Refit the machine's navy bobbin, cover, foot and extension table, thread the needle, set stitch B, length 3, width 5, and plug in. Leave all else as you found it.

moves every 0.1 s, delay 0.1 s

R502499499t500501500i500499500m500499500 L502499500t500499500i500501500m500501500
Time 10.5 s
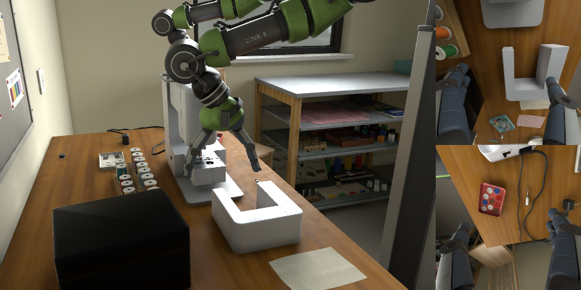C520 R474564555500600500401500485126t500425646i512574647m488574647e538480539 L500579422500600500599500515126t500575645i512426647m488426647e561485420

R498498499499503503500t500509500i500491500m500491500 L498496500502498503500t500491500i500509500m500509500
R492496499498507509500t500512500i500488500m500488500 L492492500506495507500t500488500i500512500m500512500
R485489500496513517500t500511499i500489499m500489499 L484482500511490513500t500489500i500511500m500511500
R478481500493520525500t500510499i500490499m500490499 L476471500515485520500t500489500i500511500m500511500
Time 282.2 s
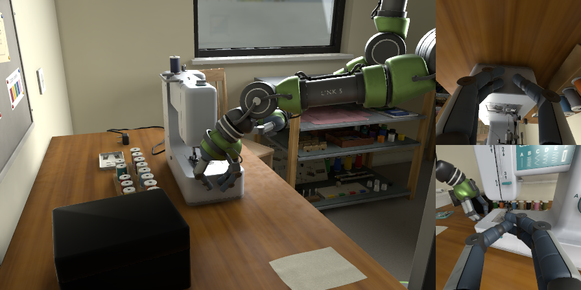C520 R515578484420507441441500580000t500500642i512502645m488502645e617526506 L497596437491594532404500471013t500516645i512485647m488486646e600520405

L496498512501500501500
L500499500
L500498500501500501500m500499502
hold
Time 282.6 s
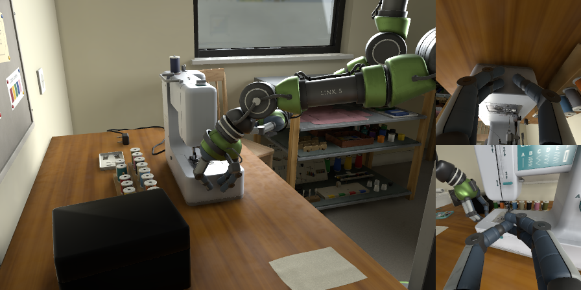C520 R515578484420507441441500580000t500500642i512502645m488502645e616526506 L497596437491594532404500472013t500516645i512485647m488486646e600519405

Lm500499501
Lm500499501
hold
L502495499
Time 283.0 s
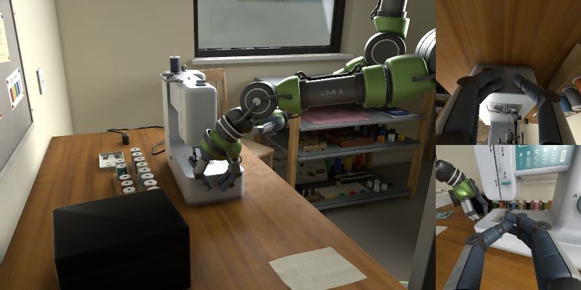C520 R515578484420507441441500581000t500500642i512502645m488502645e617526506 L497596437491594532404500472013t500516645i512485647m488486647e600520405

L505489494
L511477491502499500500
L518463491503499499500
L524458500511496495500t500508500i500492500m500492499
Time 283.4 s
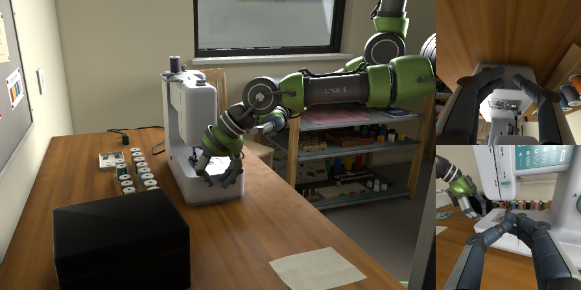C520 R515578485420507441441500581000t500500642i512502645m488502645e617526506 L498592436490594533404500472013t500516645i512485647m488485647e602521404

L527463516523492490500t500516500i500484500m500484499
L526473528534487484500t500523500i500476500m500477499
L522482534541483480500t500519500i500480500m500480500
L518485533543481478500m500488500
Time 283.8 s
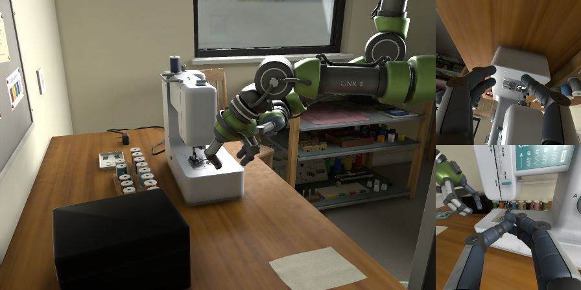C520 R515578484420507441441500581000t500500642i512502645m488502645e617526506 L506581440496584554408518465049t500534646i512468647m488468647e609523402

L515486529543479476500
L512486523542478475500
L509485517540477474500
L505486511539476473500
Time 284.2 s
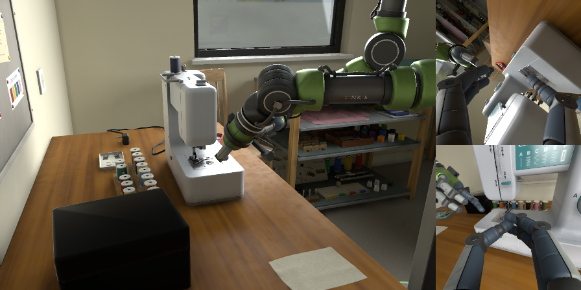C520 R515578484420507441441500580000t500500642i512502645m488502645e617526506 L511576450498553585426557463065t500542645i512459647m488460647e610523400

L502486506538475472500
L499488501537475471500
L497489496536475470500
L494491492535475469500
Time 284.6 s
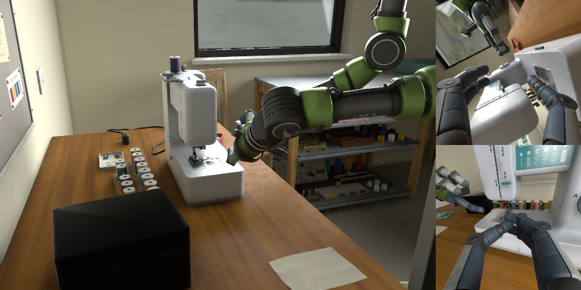C520 R515578484420507441441500580000t500500642i512502645m488502645e617526506 L511571453484518597458588477065t500542645i512459647m488460647e611523398

L492493488534475468500
L490496484533475467500
L489499482533476467500
L488502480533477466500
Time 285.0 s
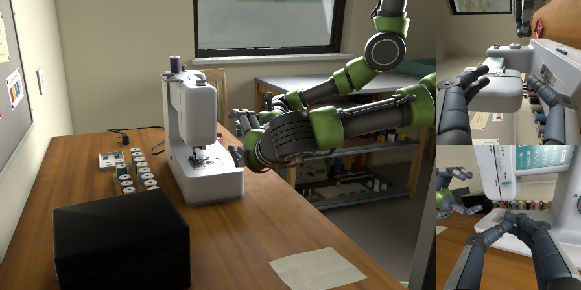C520 R515578484420507441441500580000t500500642i512502645m488502645e617526506 L508569449459493591494600505065t500542645i512459647m488460647e612524397

L488505479533477465500
L488507479533478464500
L488509479533480463500
L488511481533481463500
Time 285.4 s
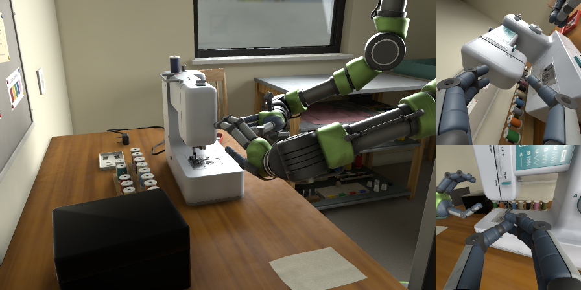C520 R515578484420507441441500580000t500500642i512502645m488502645e617526506 L503570443434484573525588541065t500542645i512459647m488460647e612524396

L488512483533483463500
L488512486533485463500
L489510489532487465500
L490508493529490468500
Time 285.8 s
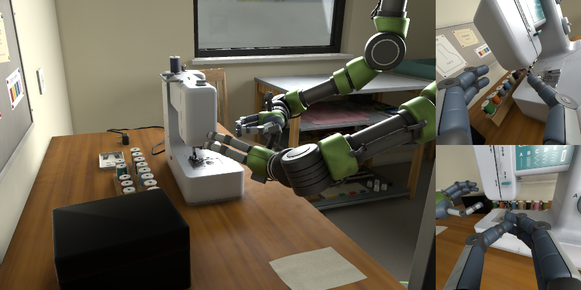C520 R515578484420507441441500581000t500500642i512502645m488502645e617526506 L498574437417492555543553573065t500542645i512459647m488460647e611523396

L493506497524493474500
L495503499517496482500
L498501500510498490500
hold
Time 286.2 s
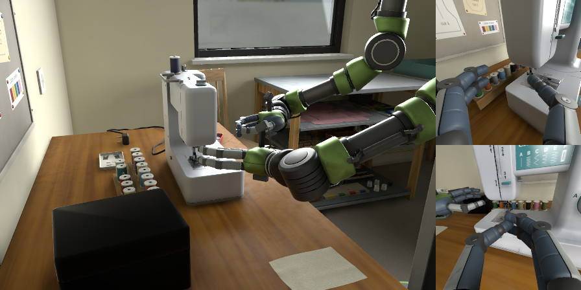C520 R515578484420507441441500581000t500500642i512502645m488502645e617526506 L495576436412504548547520586065t500542645i512459647m488460647e608523396

hold
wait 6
L501499499
L501499498
hold
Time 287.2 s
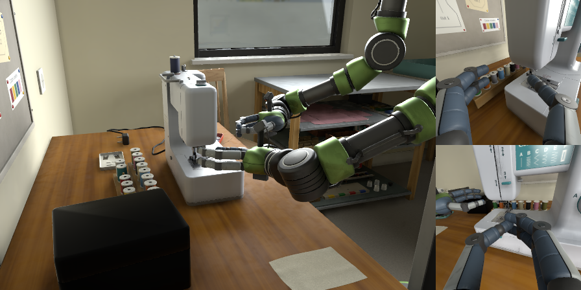C520 R515578484420507441441500580000t500500642i512502645m488502645e617526506 L495576436412504547547517586065t500542645i512459647m488460647e608523396

hold
hold
hold
L495500504
L488501507500499500500
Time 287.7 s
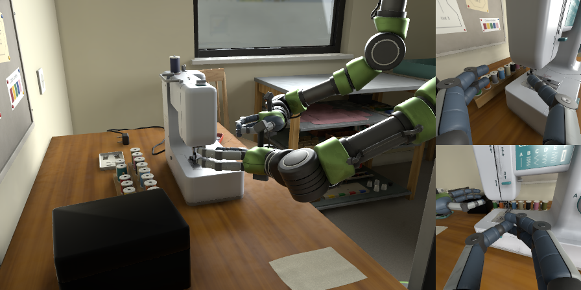C520 R515578484420507441441500580000t500500642i512502645m488502645e617526506 L495576435412505547547517586065t500542645i512459647m488460647e608523396

L481501510
L479501511
L483501511499500499500
L488500511
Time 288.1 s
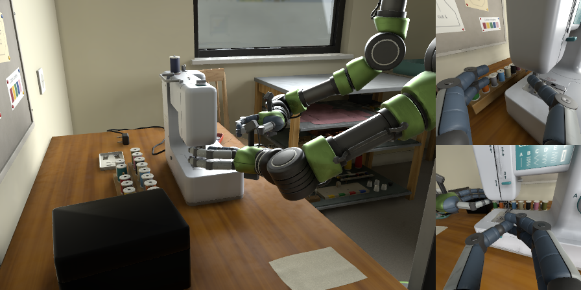C520 R515578484420507441441500581000t500500642i512502645m488502645e617526506 L490577438412504547547517587065t500542645i512459647m488460647e602521397

hold
L498499504500500500500
hold
hold
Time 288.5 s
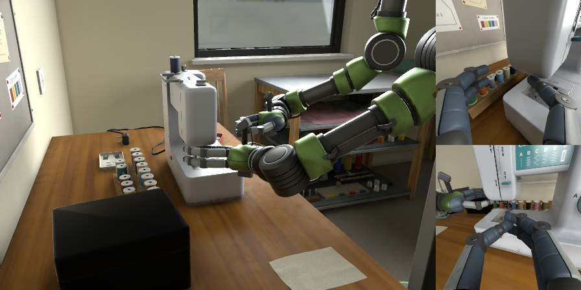C520 R515578484420507441441500580000t500500642i512502645m488502645e617526506 L487577440412505547547517587065t500542645i512459647m488460647e598519398

hold
hold
L501499501
L501499502
L500499503
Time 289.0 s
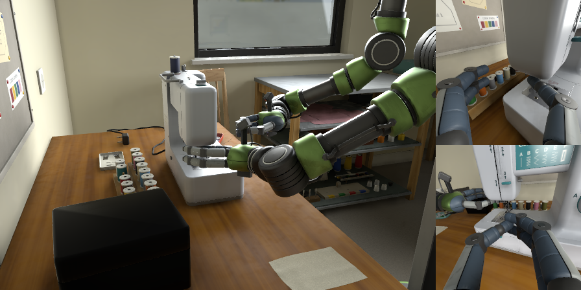C520 R515578484420507441441500580000t500500642i512502645m488502645e617526506 L487577441412505547547517587065t500542645i512459647m488460647e597519398

L500499504
L500499504
L500499504
L499499505t500503500
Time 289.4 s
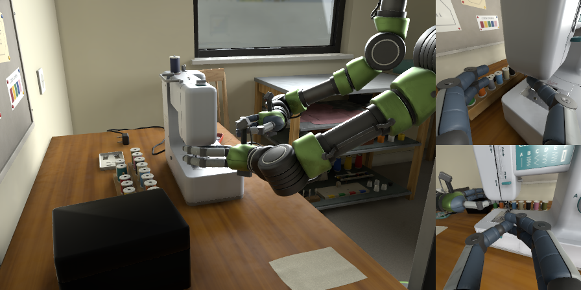C520 R515578484420507441441500580000t500500642i512502645m488502645e617526506 L487577441412505547547517587063t500540645i512459647m488460647e597519398

L499499505500500500500
L499499506
L501499500t500506501
Lt500507501
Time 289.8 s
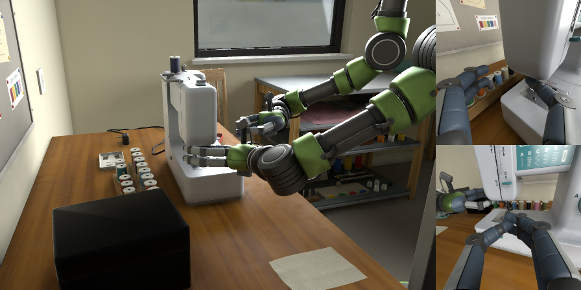C520 R515578484420507441441500580000t500500642i512502645m488502645e617526506 L487577442412505547547517586061t500538645i512459647m488460647e596518398

L500499499t500509501
hold
Lt500508501
Lt500508500
L501500502499499500500t500508500
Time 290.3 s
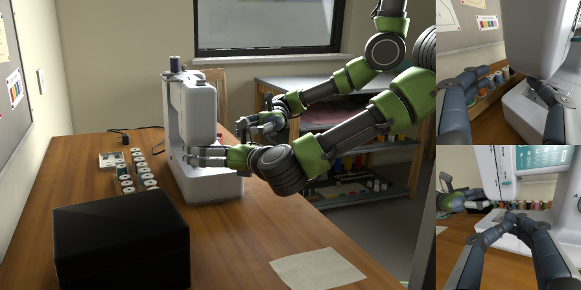C520 R515578484420507441441500580000t500500642i512502645m488502645e617526506 L487577441412505547547517586064t500540646i512459647m488460647e596518398

L501503503498498498500t500508500
L502507503497497497500t500508500
L502509503496496496500
L502509503495495495500
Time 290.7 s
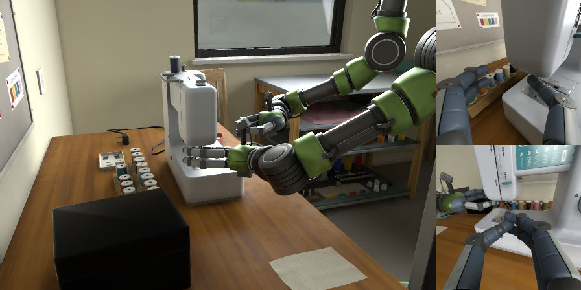C520 R515578484420507441441500580000t500500642i512502645m488502645e617526506 L487578441411507546546518587065t500541646i512459647m488460647e597519398

L502509503495495495500t500509500
L502509503495494495500
L502510504495494495500
L502510504495495495500
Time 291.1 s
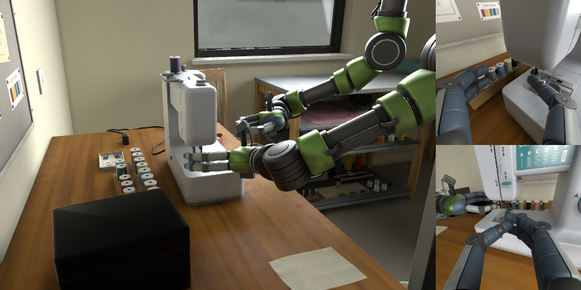C520 R515578484420507441441500580000t500500642i512502645m488502645e617526506 L487582441410514541543520588065t500541646i512459647m488460647e601520399

L502510504495495495500
L502508504495495496500
L501505504
Lt500510500
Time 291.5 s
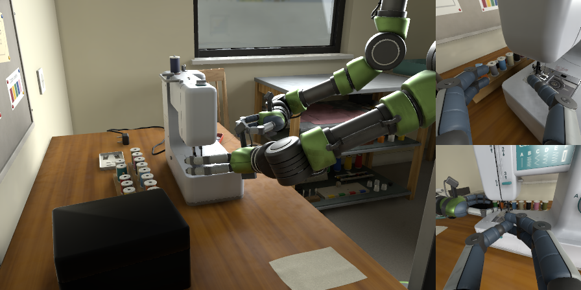C520 R515578484420507441441500580000t500500642i512502645m488502645e617526506 L488585441409521534539523589065t500541646i512459647m488460647e603521400

L502502503t500510499
hold
Lt500511499
hold
Lt500511500
hold
L504501502t500511500
L506501499
L509501499500501499500t500512500
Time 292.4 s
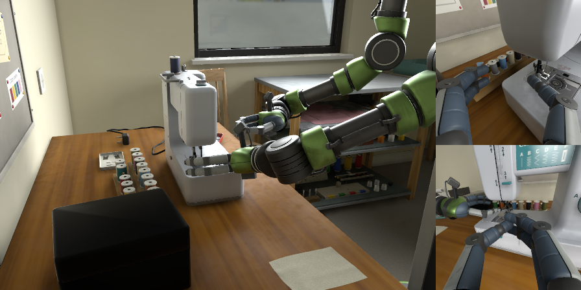C520 R515578484420507441441500580000t500500642i512502645m488502645e617526506 L487585441408522533538524590065t500541645i512459647m488460647e604521400

L512501501t500511500
L514501504
L514499507
L511499509
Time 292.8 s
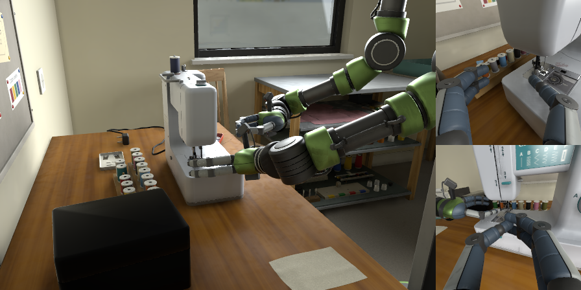C520 R515578484420507441441500580000t500500642i512502645m488502645e617526506 L490586441408523533538523589067t500544646i512459647m488460647e607522400

Lt500495500
L504500502t500491500
L502499500
Lt500495500
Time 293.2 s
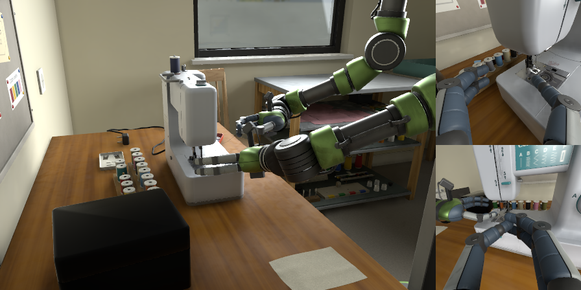C520 R515578485420507441441500581000t500500642i512502645m488502645e617526506 L492586443409523534539523589070t500547645i512459647m488460647e609523400

hold
hold
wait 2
L498498504500500501500
L495496507
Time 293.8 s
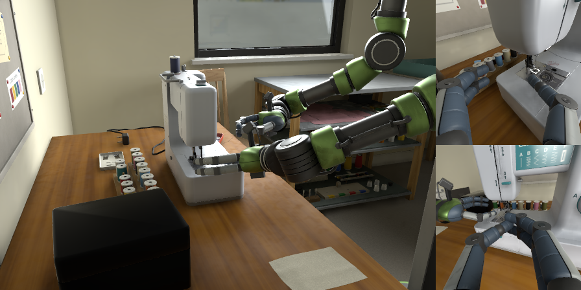C520 R515578484420507441441500580000t500500642i512502645m488502645e617526506 L493586443409523534539523589066t500542645i512459647m488460647e610523400

L492496507
L491496504
L492498500
L493499499
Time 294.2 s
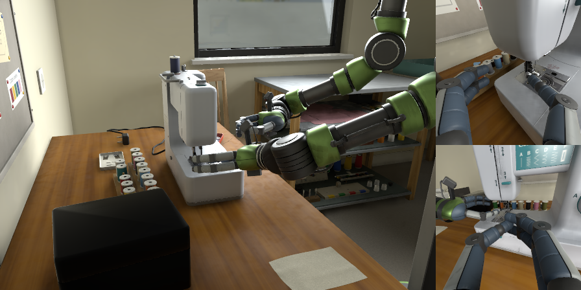C520 R515578484420507441441500581000t500500642i512502645m488502645e617526506 L491585445408522534538524589066t500542645i512459647m488460647e607522401

L493498498
L493498498
L496499498
hold
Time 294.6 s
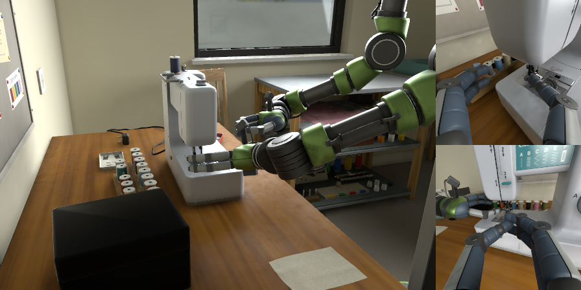C520 R515578484420507441441500581000t500500642i512502645m488502645e617526506 L488585445409522534539524589066t500542645i512459647m488460647e605522401

hold
hold
hold
R499502499 L504499501501499501500t500499500i500504500m500504500
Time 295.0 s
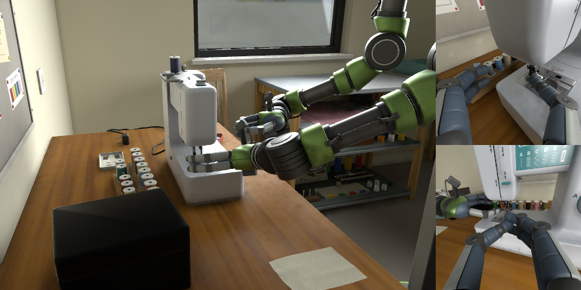C520 R515578484420507441441500581000t500500642i512502645m488502645e617526506 L488585444409522534539524589067t500543645i512459647m488460647e605521401

R498504498500499500500 L509499503t500499500i500512500m500512500
R496506498 L515499508503499500500t500499500m500512500
R495508497 L518500513505500500500t500501500i500512500m500512500
R495509497500498500500 L520500517506501500500t500490499i500504499m500504499
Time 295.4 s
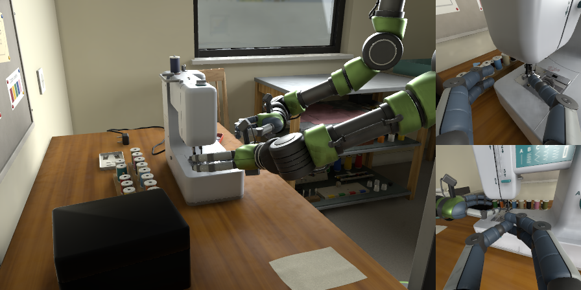C520 R514579484420507440440500580000t500500642i512502645m488502645e615526507 L490585446408522533538522590056t500543645i512469647m488470647e607522401

R495510496 L521500519507501500500t500497500i500503500m500503500
R494511496500498500500 L520500519507501500500t500490500i500503500m500502500
R494511496 L520500519508501500500t500491500i500501500m500501500
R494511496500498500500 L520500519508501500500t500487498i500510498m500509498
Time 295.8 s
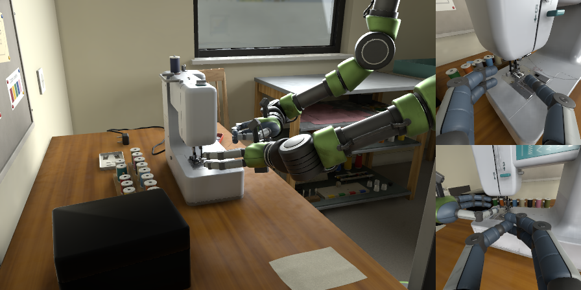C520 R512583483421506439439500579000t500500642i512502645m488502645e610526508 L497585451409520536539516591044t500535645i512474647m488474647e611523401

R494509497 L518500518507501500500t500498500i500501500m500501500
R496506498 L513500513t500497500
L508500507t500491499i500505499m500505499
R500501499 Lt500498500i500499500m500499500
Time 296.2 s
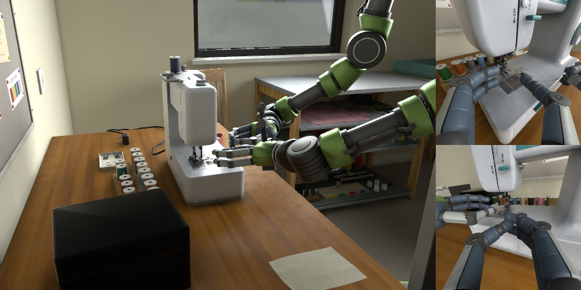C520 R510586482422506438438500578000t500500642i512502645m488502645e605526510 L501585457409517538540509591034t500527645i512477646m488477646e614524402

Lt500496499i500503499m500503499
Lt500503501i500496501m500496501
hold
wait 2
R501499502500498500500 L499500503503499499500t500497500i500503500m500503500
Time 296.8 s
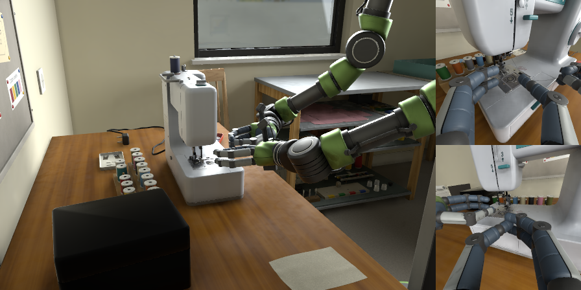C520 R510586482422507438438500578000t500500642i512502645m488502645e604525510 L502585457409517538540509591032t500525645i512476647m488476647e614524402

R501499504500496500500 L496500507505498498500t500494499i500505499m500505499
R501499506500493500500 L495501511507497497500t500498500i500503500m500503500
R501500507500491500500 L494501512507496497500t500494498i500506498m500506498
R501500508501491500500 L496501509t500501501i500499501m500500501
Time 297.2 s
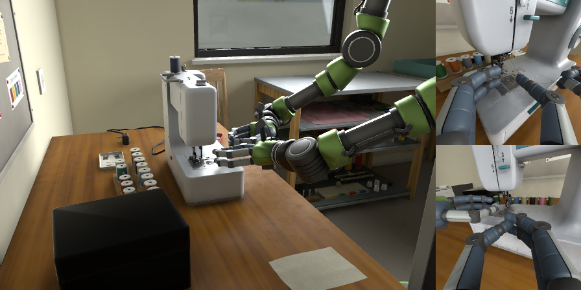C520 R510586483425507434434500575000t500500642i512502645m488502645e602525511 L501586459409517537538503592025t500522645i512479646m488479646e612524403

R501499508500491500500 L498500505i500499501
hold
R502498503500496500500 Li500499500m500499500
hold
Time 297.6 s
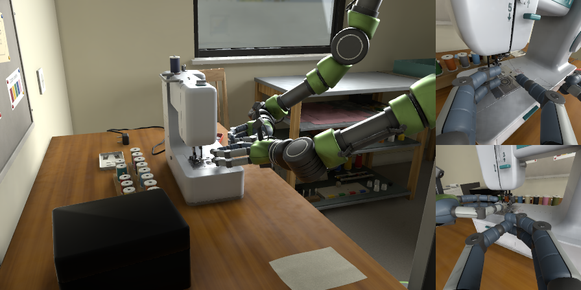C520 R510586485431507428428500569000t500500642i512502645m488502645e595523515 L500586461408517535536500593026t500522646i512479647m488479647e610523405

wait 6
R501499499 L501499500
hold
hold
R501499499 L499499505501499500500
L497499509500498500500
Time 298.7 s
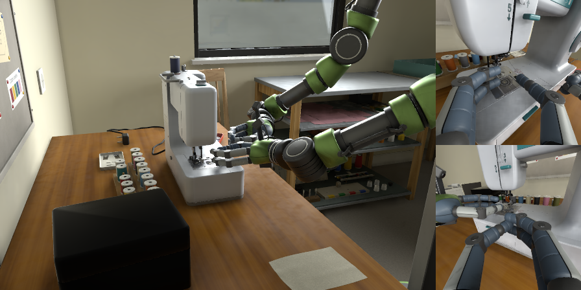C520 R510586486432507427427500568000t500500642i512502645m488502645e595523515 L500586461408517535536500593026t500522646i512479647m488479647e610523405

L495499512500497500500
L494499513500497500500t500499500i500501500m500501500
L493499511500496500500
L492499509500495500500t500497500i500503500m500503500
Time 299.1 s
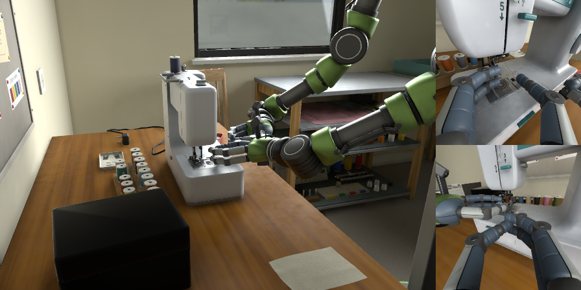C520 R510586485432507427427500568000t500500642i512502645m488502645e595523515 L498586464407517533534500594026t500522646i512479647m488479647e608522406

L491500507500495500500t500496499i500503499m500503499
L491501506500496500500t500497500i500503500m500503500
L491500506t500498500i500502500
L493500505500498500500t500496498i500504499m500503499
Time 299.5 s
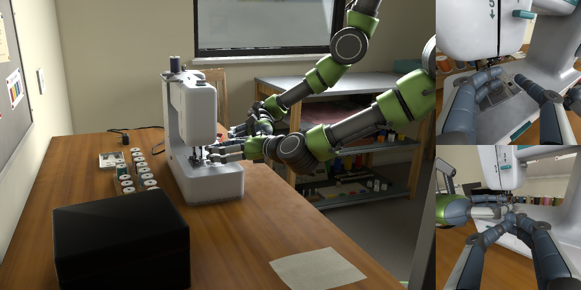C520 R510586485432507427427500568000t500500642i512502645m488502645e595523515 L495586467406517529529500596019t500518645i512482646m488482646e604521409

L495499505t500496500i500505500m500505500
L497499504t500498500i500501500m500501500
R501499499 L498498503t500500501i500502500m500501500
L498498503t500497500i500504500m500504500
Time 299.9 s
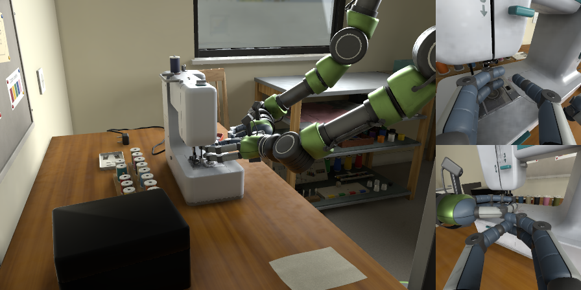C520 R510586485432507427427500568000t500500642i512502645m488502645e595523515 L493586469405517527527500596012t500515645i512486646m488486646e601519411

hold
L500499501t500496500
Lt500498499i500502499
Lt500498500i500503500m500502500
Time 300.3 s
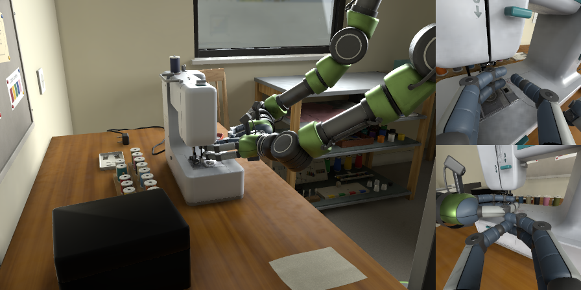C520 R510586485432507427427500568000t500500642i512502645m488502645e595523515 L492586470405517527527500596007t500513645i512489646m488489646e599518412

Lt500497500i500504500m500504500
L502499499t500497501m500504500
Lt500497500i500504500m500504500
Lt500496500i500503500m500504500
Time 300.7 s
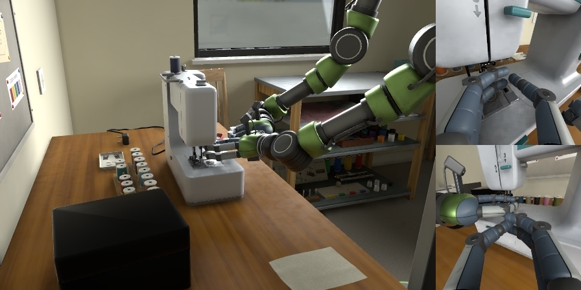C520 R510586485432507427427500568000t500500642i512502645m488502645e595523515 L492586470405517527527500596000t500509645i512493646m488493646e599518412

L502499499t500498499m500502499
Lt500495498i500504498m500504498
L503499498t500492496i500506497m500506497
L504499498t500493497
L504499498t500499500i500501500m500501500
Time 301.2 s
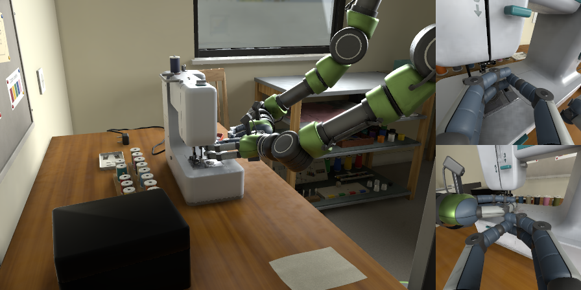C520 R510586485432507427427500568000t500500642i512502645m488502645e595523515 L493586470405518527527500596000t500505644i512496646m488496645e600519412

hold
hold
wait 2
R499500499 L503499497500501501500
R498500498501501500500 L504499495499502501500
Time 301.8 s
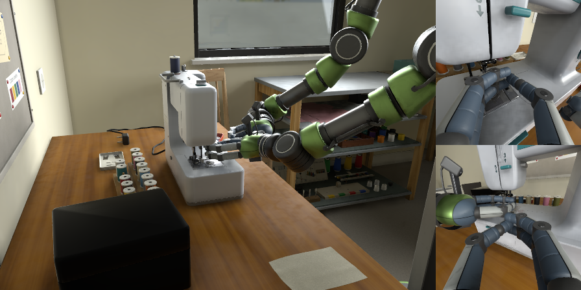C520 R510586485432507427427500568000t500500642i512502645m488502645e595523515 L493586469405518527527500596000t500505645i512496646m488496646e601519411

R495500498 L506499493499503501500
R494499497 L506499493498503501500
R492499496501502500500 L507499492498504500500
R491498495 L506498491498504501500
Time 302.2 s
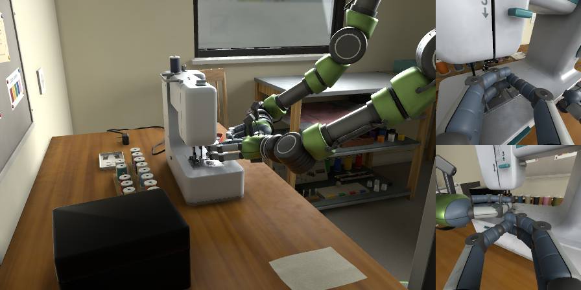C520 R509586485431507428428500569000t500500642i512502645m488502645e594523515 L495586468406517529530501595000t500505645i512496646m488496646e603520410

R489498495501502499500 L505498490498504501500
R489498494501502499500 L505499490498504501500
R489499494501502499500 L504499490
R490500493501503499500 L504499490498503501500t500498499i500502499m500502499
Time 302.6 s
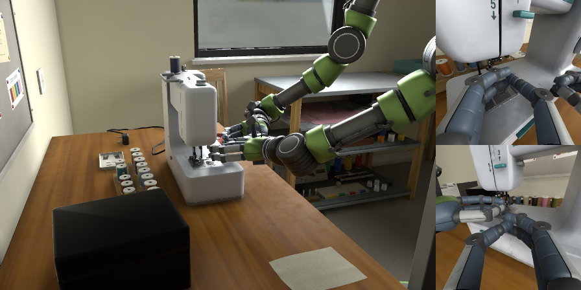C520 R505586484430508429429500570000t500500642i512502645m488502645e592523515 L496586465407517533534504594000t500505645i512496646m488496646e605521408

R490499493 L504499490498503501500t500495497i500505498m500504498
R491499493501502499500 L504499490498503500500t500494497m500505498
R492499494501502500500 L504499492499503500500i500505498
R493499495 L503498493
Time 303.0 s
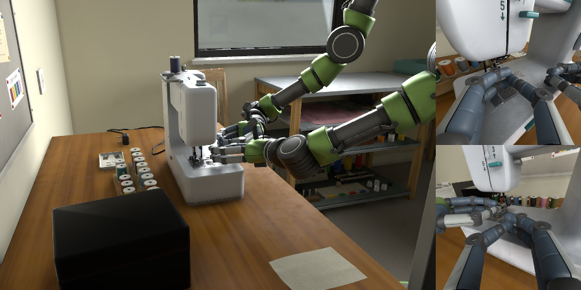C520 R502586482428510431431500572000t500500642i512502645m488502645e591522514 L497586462408517535537506593000t500504644i512496646m488496645e607522406

R496499496500501500500 L502499495
hold
hold
hold
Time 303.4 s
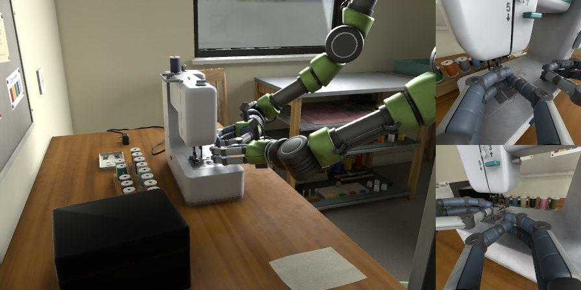C520 R500586481427510432432500573000t500500642i512502645m488502645e590522514 L497586461409517537539506592000t500504644i512497646m488497645e607522405

hold
R501498500 L501498500
Re506507498 Le504506499
Re511513497 Le508512498
Re516520495 Le512519496
R501498499e518524495 Le514523496
